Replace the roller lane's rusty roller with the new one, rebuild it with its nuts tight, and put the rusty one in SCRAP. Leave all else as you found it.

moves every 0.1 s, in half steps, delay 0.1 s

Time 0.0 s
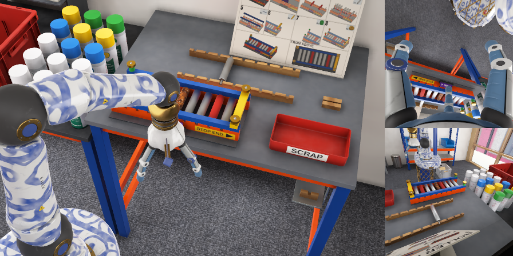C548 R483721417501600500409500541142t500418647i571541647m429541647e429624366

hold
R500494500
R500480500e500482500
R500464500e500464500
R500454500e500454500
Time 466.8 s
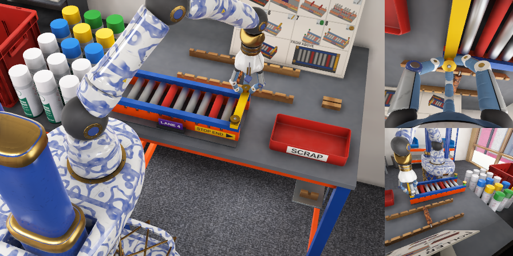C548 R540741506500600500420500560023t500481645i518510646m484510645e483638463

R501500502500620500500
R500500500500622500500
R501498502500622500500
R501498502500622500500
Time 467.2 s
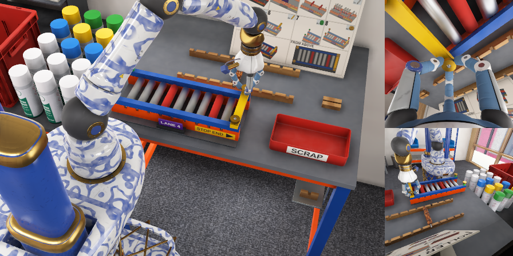C548 R540741505500600500507500600023t500481646i518510646m484510645e480638469

R501500502500622500500
R500500500499620498500
R500500500499620498500
R500500500500620500500
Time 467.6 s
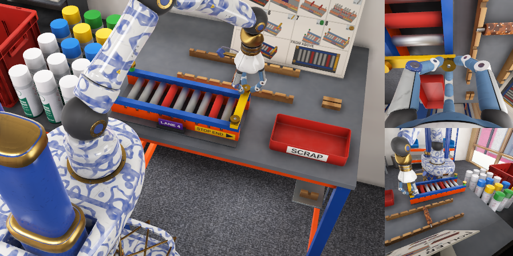C548 R540741506500600500576500565023t500480646i517509646m484510645e476639474

R501500502500620500500t500514493m515489491e481512532
R501500502499622498500
R498500501499620498500
R500500500500620500500i483490490
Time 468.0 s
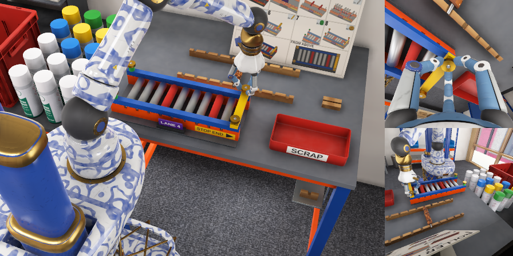C548 R540741506500600500598500481023t500480646i517510646m482509645e472641481

R500500500500620500500
R498498501499620498500
R498500501499620498500
R498500501500620500500
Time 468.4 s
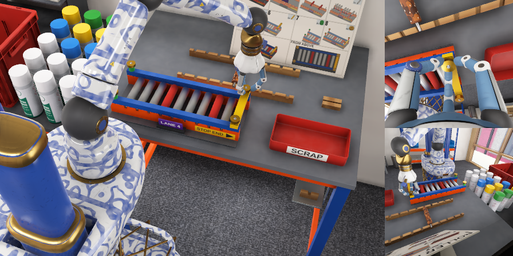C548 R540741506501600500537500407023t500481645i517510646m482509646e469644486

R500500500500620500500
R499500503500622500500
R499500503498620501500e482530534
R499500503498618501500e481538537
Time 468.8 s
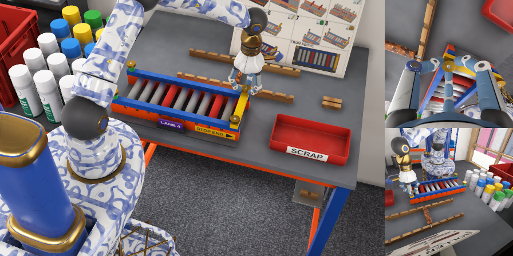C548 R540741506500600500461500408023t500481645i517510646m483510646e466648492

R499500503499608498500
R501498502499592498500
R501498502500574500500
R501500502500558500500e494522516
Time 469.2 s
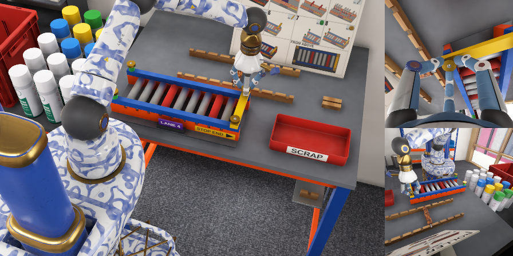C548 R540741506501600500405500469023t500481645i519509646m485511645e462654498

R500498500500534500500i479491490m513486491
hold
Ri478493489m511485491
hold
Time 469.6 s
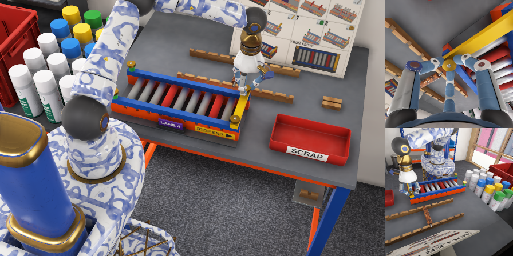C548 R540741506501600500401500489023t500481645i520508646m486512645e461657500

Rm510484491
hold
R502498499500498500500t500507497i488496495m506493496
R500500500500490500500t500501500i500499500m501500500
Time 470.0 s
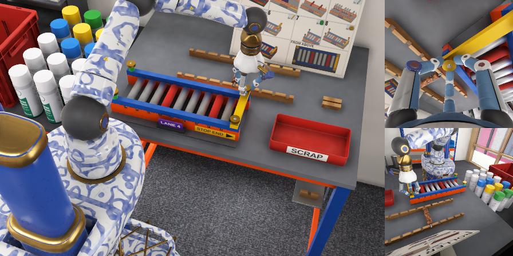C548 R540741506500600500401500488023t500481645i519508646m485511645e461657500

R500500500500476500500t500499500i501500500m500501500
R499498498500458500500t500498500i501500500m499501500
R499498498501436502500t500498500i501500500m499501500e504488492
R500496500501408502500t500498500i502501500m498501500
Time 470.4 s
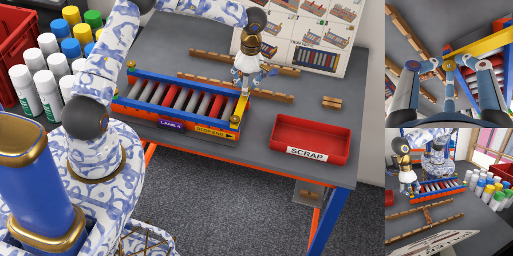C548 R540741506500600500406500465028t500479646i521509647m484513646e462655499

R500498500500390500500t500495500i503503500m495501500
R500502500502386499500t500494500i503504500m494501500
R500502500502410499500t500496501
R500500500500456500500i501502500m497500501
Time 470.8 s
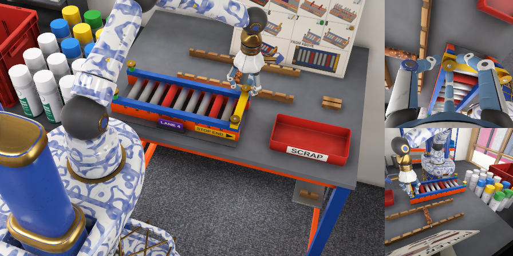C548 R540741506500600500457500410037t500473646i524512647m478514646e464651495

hold
hold
Rm499500500
R500500500500500500500t500506500i495498500m504497500
hold
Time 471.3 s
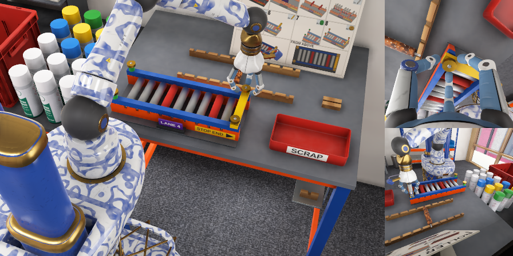C548 R540741506500600500468500405039t500472647i524513647m476514647e464650494

Rt500506500m504497500
Rt500504500i496498500m505497500
Rt500503499i497498499m504498499
Rt500508497i490494496m509495496
